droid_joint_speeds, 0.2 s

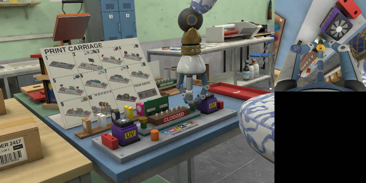R joints 29 30 51 129 -39 37 -134, 396 91 53, 1 1 -100, -100 -8 -1, 20, tips 0 -18 146, 18 8 146, -14 8 146. Torso joints 518. Base. Camera -181 703 304, 80 -55 -24, -59 -81 -8

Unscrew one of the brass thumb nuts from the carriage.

[-0.02, -0.03, -0.03, 0.00, 0.06, 0.00, 0.13, 0.85, 0.000, -0.020, 0.005, 0.028, 0.021, 0.011, -0.025, 0.005, 0.010, 0.000, 0.000, 0.000, 0.00]
